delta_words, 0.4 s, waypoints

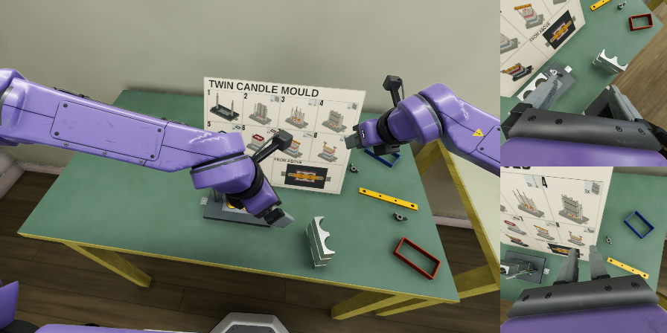R 255 434 397, -11 85 51, 98 1 21, 24. L 45 438 241, 42 88 20, 44 0 -90, 94. Base. Camera 1495, 0 80 60, 100 0 0

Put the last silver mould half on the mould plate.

R right 73 down 7 away 21 cw 7 L right 109 down 69 near 38 cw 20 tipleft 1 B500500500
